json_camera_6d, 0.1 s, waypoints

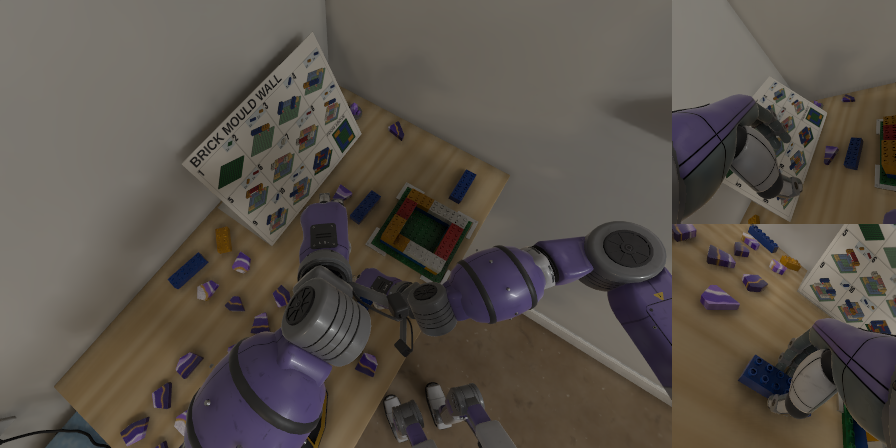R 76 170 734, 2 35 93, -81 -54 22, 26, tips 15 24 124, 24 65 125, 7 65 125, -10 41 64. L -4 14 519, 0 10 99, 9 99 -10, 47, tips 15 -16 124, 24 -77 125, 6 -78 125, -10 -40 66. Base. Camera 769, -2 -35 -94
{"right": {"position": [0.076, 0.170, 0.734], "rotation": [-0.579, 0.766, -0.278, -0.815, -0.536, 0.220], "gripper": 0.026, "thumb": [0.015, 0.024, 0.124], "index": [0.024, 0.065, 0.125], "middle": [0.007, 0.065, 0.125], "ring": [-0.010, 0.041, 0.064]}, "left": {"position": [-0.004, 0.014, 0.519], "rotation": [0.996, -0.088, 0.009, 0.088, 0.991, -0.101], "gripper": 0.047, "thumb": [0.015, -0.016, 0.124], "index": [0.024, -0.077, 0.125], "middle": [0.006, -0.078, 0.125], "ring": [-0.010, -0.040, 0.066]}, "base": [0.000, 0.000, 0.000]}

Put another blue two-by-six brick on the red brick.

{"right": {"position": [0.076, 0.159, 0.709], "rotation": [-0.578, 0.765, -0.283, -0.816, -0.532, 0.229], "gripper": 0.011, "thumb": [0.019, 0.061, 0.110], "index": [0.021, 0.047, 0.119], "middle": [0.006, 0.046, 0.117], "ring": [-0.010, 0.041, 0.061]}, "left": {"position": [-0.004, 0.014, 0.519], "rotation": [0.996, -0.088, 0.009, 0.088, 0.991, -0.101], "gripper": 0.047, "thumb": [0.015, -0.015, 0.124], "index": [0.024, -0.078, 0.125], "middle": [0.007, -0.078, 0.125], "ring": [-0.010, -0.040, 0.066]}, "base": [0.000, 0.000, 0.000]}
